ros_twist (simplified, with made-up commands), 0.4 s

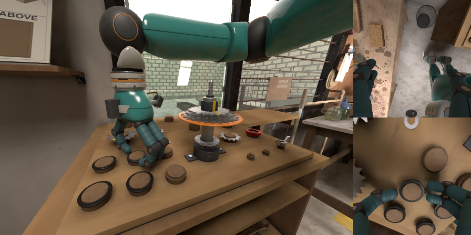R 424 -88 21, 0 0 -100, -89 -46 0, 46, tips 0 -32 129, 12 31 130, -12 31 131. L 301 367 361, 0 0 -100, 0 -100 0, 126, tips 0 75 145, 12 -74 147, -12 -74 147. Base. Head -30 16. Camera 180 -47 180, 83 -48 -27, -50 -87 0

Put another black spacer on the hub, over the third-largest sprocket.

right_twist: {linear: {x: 0.000, y: 0.000, z: 0.000}, angular: {x: 0.00, y: 0.00, z: 0.00}}
right_gripper: {position: 0.026}
right_thumb: {thumb_x: 0.000, thumb_y: 0.024, thumb_z: -0.001}
right_index: {index_x: 0.000, index_y: -0.023, index_z: 0.000}
right_middle: {middle_x: 0.000, middle_y: -0.019, middle_z: -0.002}
left_twist: {linear: {x: 0.000, y: 0.000, z: 0.000}, angular: {x: 0.00, y: 0.00, z: 0.00}}
left_gripper: {position: 0.126}
left_thumb: {thumb_x: 0.000, thumb_y: 0.000, thumb_z: 0.000}
left_index: {index_x: 0.000, index_y: 0.000, index_z: 0.000}
left_middle: {middle_x: 0.000, middle_y: 0.000, middle_z: 0.000}
cmd_vel: {linear: {x: 0.000, y: 0.000}, angular: {z: 0.000}}
head: {pan: 0.00, tilt: 0.00}
